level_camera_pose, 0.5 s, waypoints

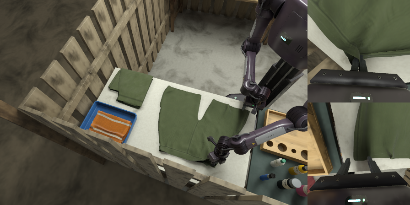R 505 1155 505, 0 100 0, -93 0 36, 54. L 246 1184 180, -13 94 -32, 90 24 36, 2. Base. Camera 1211, -8 89 45, 100 9 0
R626789376500600500407500536054 L561796295487594468590524536002 B500500500

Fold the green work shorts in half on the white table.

R627794375500600500407500536047 L561796295487594468590524536000
